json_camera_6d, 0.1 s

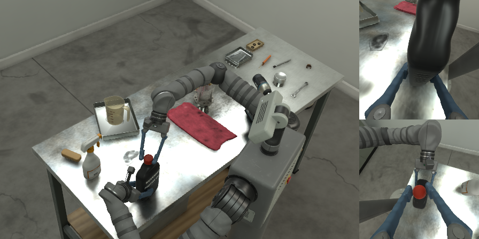R -125 156 1780, -24 95 17, -95 -27 16, 38. L -155 292 1888, 40 5 92, 81 46 -37, 53. Camera 1599, 8 -71 -70
{"right": {"position": [-0.125, 0.156, 1.780], "rotation": [-0.195, 0.126, -0.973, -0.950, -0.270, 0.156], "gripper": 0.038}, "left": {"position": [-0.155, 0.292, 1.888], "rotation": [0.434, -0.889, -0.145, 0.808, 0.456, -0.374], "gripper": 0.053}}

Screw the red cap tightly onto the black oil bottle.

{"right": {"position": [-0.125, 0.155, 1.781], "rotation": [-0.196, 0.126, -0.973, -0.950, -0.270, 0.156], "gripper": 0.056}, "left": {"position": [-0.154, 0.293, 1.888], "rotation": [0.434, -0.889, -0.148, 0.808, 0.456, -0.373], "gripper": 0.044}}
